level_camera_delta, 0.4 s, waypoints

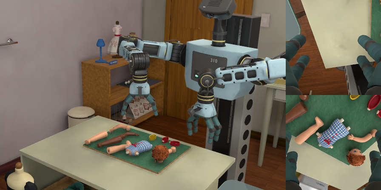R -3 561 1418, 1 100 1, 100 -1 2, 112, tips 19 -70 129, 19 69 129, -19 69 129, -19 -69 129. L 238 578 1239, 0 100 0, -68 0 74, 76, tips 19 44 131, 19 -48 131, -19 -48 131, -19 49 131. Base. Camera 733, 1 32 95, 100 -2 0

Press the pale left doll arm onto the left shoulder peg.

R503541462499457500500t500500500i500501499m500501499r500499499 L466548544500501501467t500481500i500517500m500517500r500481500 B500500500
